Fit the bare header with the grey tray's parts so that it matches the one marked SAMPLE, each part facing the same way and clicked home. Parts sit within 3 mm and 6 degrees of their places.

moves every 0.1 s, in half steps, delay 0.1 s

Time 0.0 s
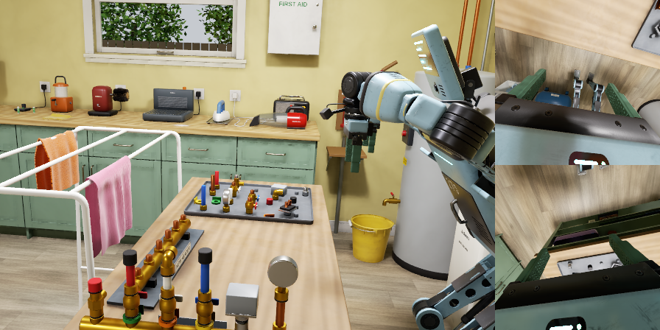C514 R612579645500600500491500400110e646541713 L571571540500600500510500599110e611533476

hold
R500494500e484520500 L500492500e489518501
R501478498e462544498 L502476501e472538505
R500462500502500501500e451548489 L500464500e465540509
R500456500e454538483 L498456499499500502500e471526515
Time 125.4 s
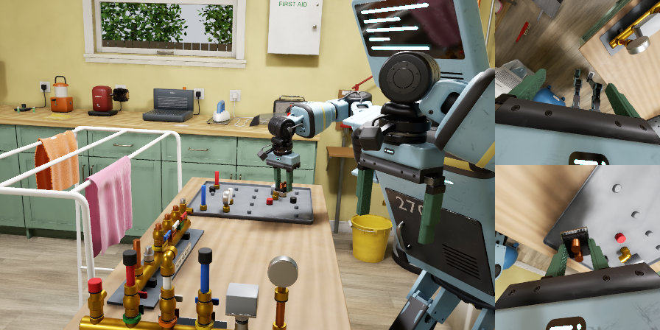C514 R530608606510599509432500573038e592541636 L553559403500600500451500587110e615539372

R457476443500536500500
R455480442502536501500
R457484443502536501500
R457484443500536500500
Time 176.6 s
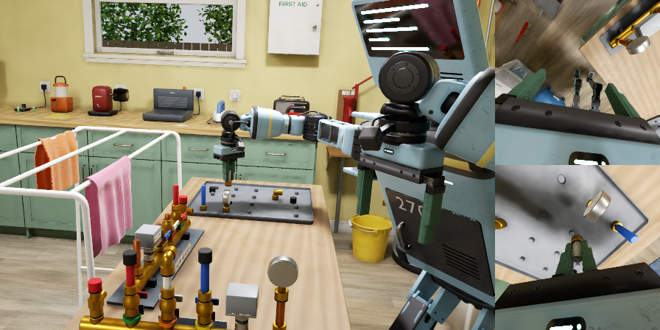C514 R482607632498600500428499431015e560559634 L553559403500600500451500587110e615538372

R472440420500484500500
R471446415500486500500
R470450413500486500500
R469454411498484499500
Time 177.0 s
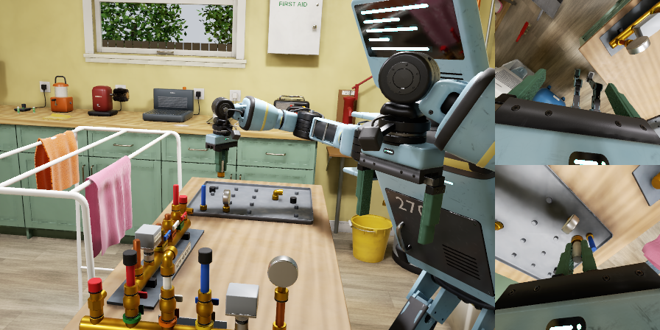C514 R476595613498600500436499423015e551557630 L553559403500600500451500587110e615538372

R469456411498484499500
R469458408500484500500
R467460407500484500500
R467464407500482500500
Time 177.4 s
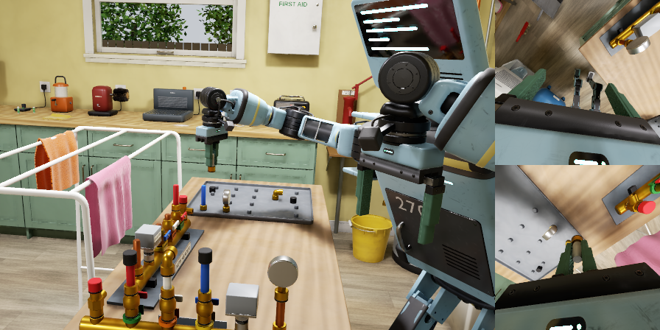C514 R469585593499600500447499415015e537555622 L553559403500600500451500587110e615538372

R468466406500482500500e444480451 Le502500501
R468470406500484500500
R467470404499484502500
R467478402500482500500
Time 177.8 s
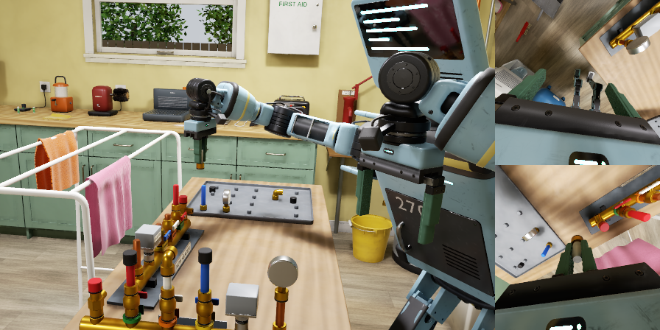C514 R462578572499600499458499409015e525551610 L553559403500600500451500587110e615538372

R467482402500482500500
R465488403500482500500
R465494403499482502500
R467504402499482502500
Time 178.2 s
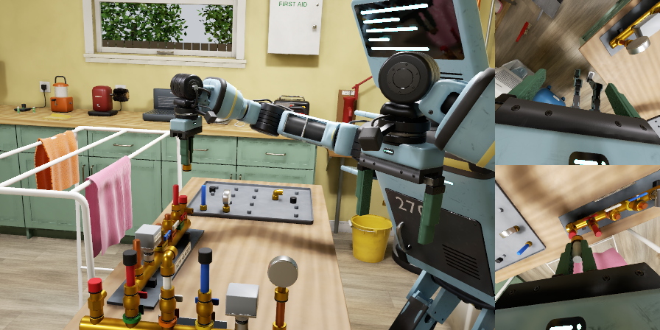C514 R455576550500600499471499404015e514548593 L553559403500600500451500587110e615538372

R467516404500484500500
R471534415502486501500
R477552429500486503500
R484568454499490502500
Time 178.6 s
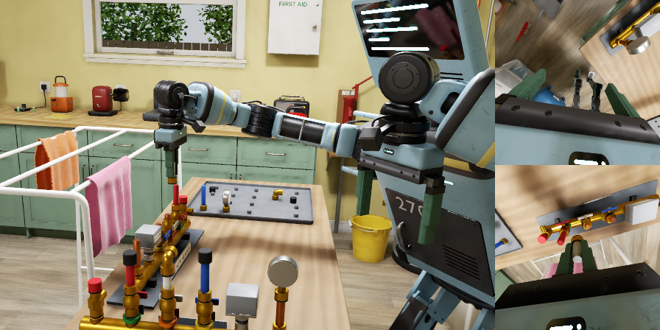C514 R449583531499600500483499401015e508549578 L553559403500600500451500587110e615538372

R491572476
R497562492
R498546499
R500524500500498500500
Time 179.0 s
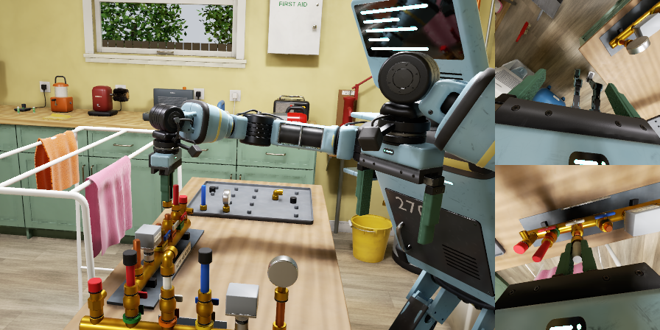C514 R447596528499600499484499401015e507555577 L553559403500600500451500587110e615538372

hold
R501500498500500500500
hold
hold
R502504501500500503500
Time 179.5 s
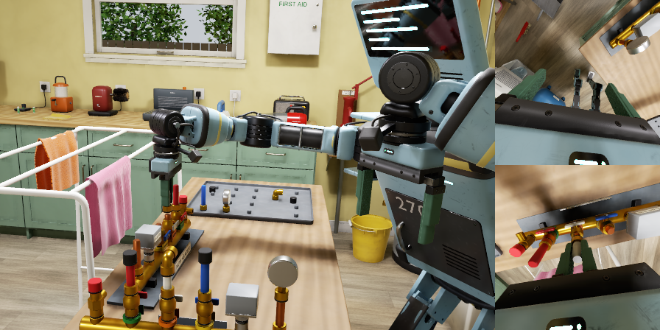C514 R447597528499600499485499401015e507555577 L553559403500600500451500587110e615538372

R502510501499500504500
R500514500500500503500
R498514499
R500518500
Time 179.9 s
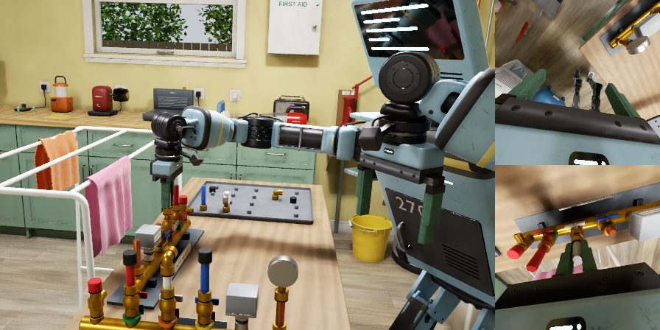C514 R447600528497600499485499401015e507556578 L553559403500600500451500587110e615538372

R500520500
R500522500
R500520500
R499524502
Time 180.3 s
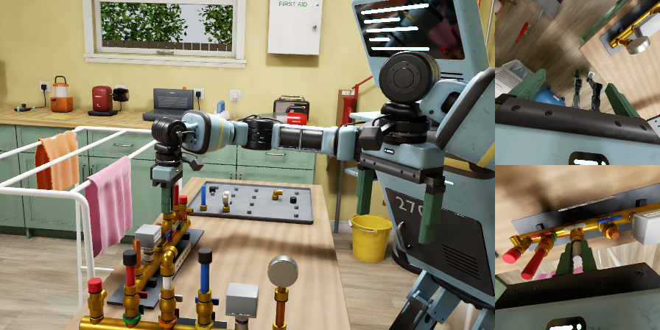C514 R448603528497600499485499401015e507557578 L554559403500600500451500587110e615538372

R499528502
R497528500
R497526500
R497518500
R497508500
R497502500
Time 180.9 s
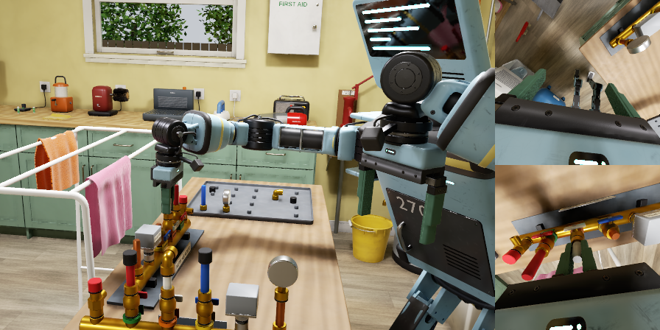C514 R448603528497600499485499401015e507558578 L554559403500600500451500587110e616538372

R498500499
R498498499
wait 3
R498496499
hold
hold
R500500500500500500500
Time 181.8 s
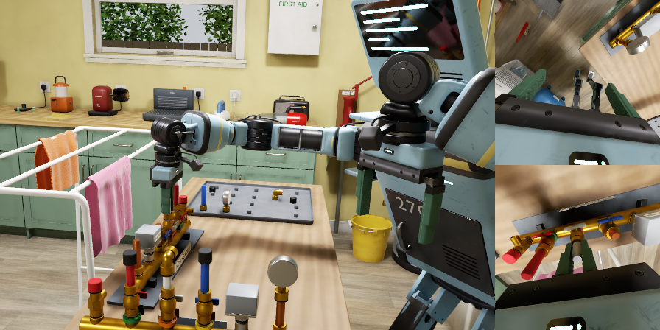C514 R448603528498600499485499401015e507557578 L553559403500600500451500587110e615538372

hold
hold
hold
R500500500500500500511
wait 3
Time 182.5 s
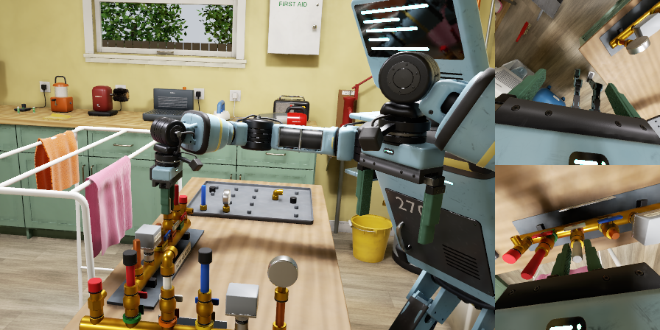C514 R448603528498600499485499401026e507557578 L553559403500600500451500587110e615538372

R500492500499500502500
R500472500
R499448502
R500430503
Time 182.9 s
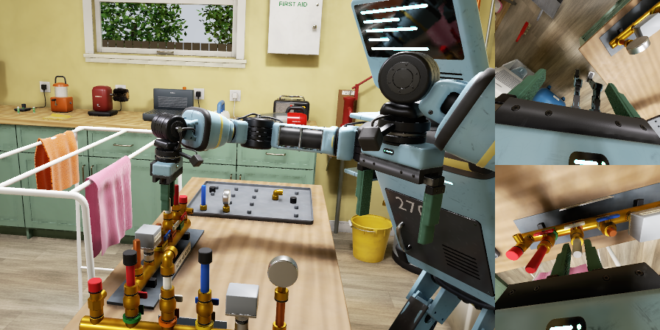C514 R447597528497600499485498401026e507555578 L553559403500600500451500587110e615538372

R502426513502502501500
R505436531500504500500
R508454555500506500504
R512476580500508500500
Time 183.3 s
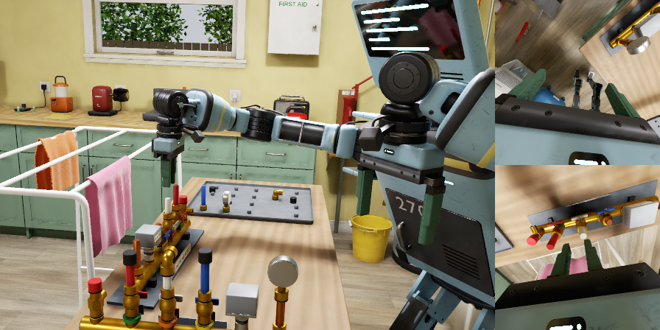C514 R448583535497600499482499402030e509550581 L553559403500600500451500587110e616538372

R516492594500510500500
R516504600500512497500
R518514598500512497500
R518522598501510498500
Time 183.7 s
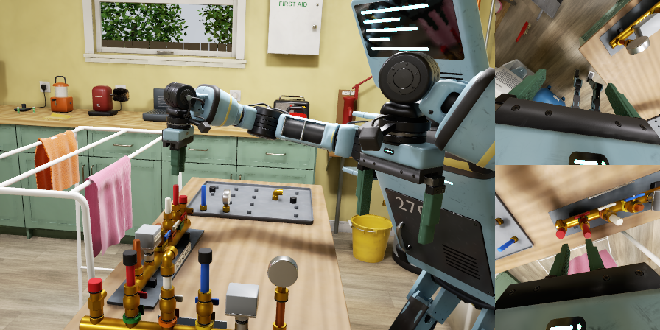C514 R452583556497600499474498403030e515552597 L553559403500600500451500587110e616538372

R515524598500510500500
R515528598498510499500
R516532597500510497500
R516534594501510498500
